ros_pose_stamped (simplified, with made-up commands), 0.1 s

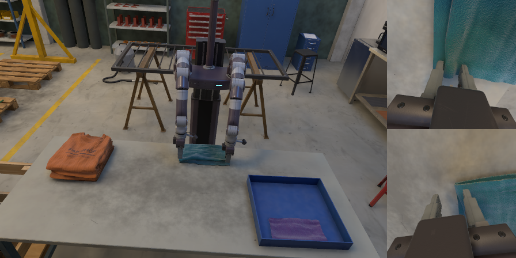R 593 -157 889, 17 1 -98, -98 0 -17, 42. L 563 141 854, -4 1 -100, -100 1 4, 30. Base. Camera 1794 -79 1952, -81 0 -58, -4 100 5
right_pose: {position: {x: 0.5927, y: -0.1569, z: 0.8890}, orientation: {x: -0.703, y: 0.706, z: -0.059, w: 0.064}}
right_gripper: {position: 0.0423}
left_pose: {position: {x: 0.5630, y: 0.1408, z: 0.8539}, orientation: {x: 0.704, y: -0.709, z: -0.015, w: 0.011}}
left_gripper: {position: 0.0301}
base: {forward: 0.0000, left: 0.0000, turn_left: 0.000}

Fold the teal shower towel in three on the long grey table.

right_pose: {position: {x: 0.5926, y: -0.1568, z: 0.8891}, orientation: {x: -0.703, y: 0.706, z: -0.059, w: 0.064}}
left_pose: {position: {x: 0.5621, y: 0.1414, z: 0.8548}, orientation: {x: 0.704, y: -0.710, z: -0.015, w: 0.011}}
left_gripper: {position: 0.0251}
